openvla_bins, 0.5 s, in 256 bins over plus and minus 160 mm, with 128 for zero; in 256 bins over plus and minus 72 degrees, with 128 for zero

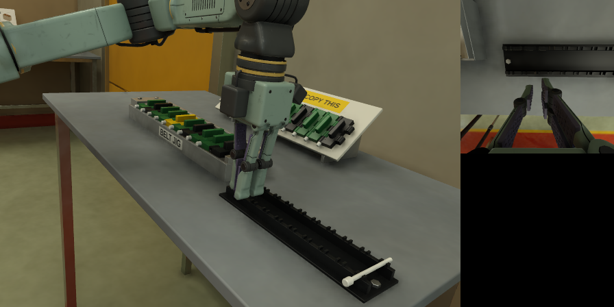R 20 39 519, -12 93 34, 58 35 -73, 16. Base. Camera 269, 11 -94 -34

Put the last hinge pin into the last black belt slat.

182 159 54 128 128 128 33 128 128 128
